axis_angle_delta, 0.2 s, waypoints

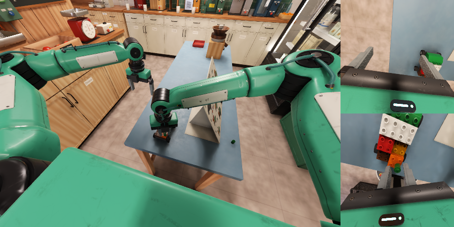R 391 134 91, 0 -1 -100, 44 -90 0, 28. L 561 319 176, -1 1 -100, -5 -100 -1, 110. Base. Head 17 50. Camera 129 25 572, 61 19 -77, 30 -95 0

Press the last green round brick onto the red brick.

right position: -0.1 -0.7 2.0; gripper: 3.6
left position: 0.0 0.0 0.0
base: 0.0 0.0 0.0
